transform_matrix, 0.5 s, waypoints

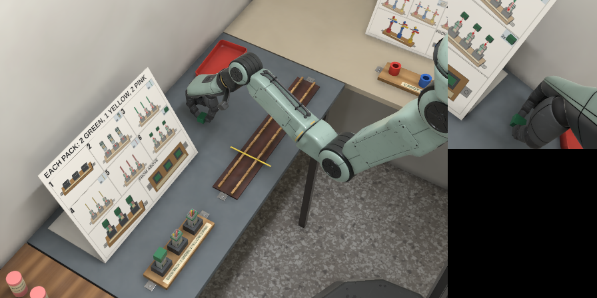R 709 -174 50, 0 0 -100, 100 -8 0, 6, tips 20 39 148, 22 74 150, 8 54 76, -13 52 68. Base. Camera 132 928 1449, 26 -57 -78, -90 -43 1
matrix: 0.082 0.997 -0.002 0.709 0.997 -0.082 -0.002 -0.174 -0.002 -0.002 -1.000 0.050; gripper: 0.006; thumb: 0.020 0.039 0.148; index: 0.022 0.074 0.150; middle: 0.008 0.054 0.076; ring: -0.013 0.052 0.068
base: 0.000 0.000 0.000

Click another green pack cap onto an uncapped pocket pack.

matrix: 0.097 0.995 0.002 0.668 0.995 -0.097 -0.002 -0.112 -0.002 0.002 -1.000 0.079; gripper: 0.000; thumb: 0.021 0.049 0.146; index: 0.023 0.065 0.147
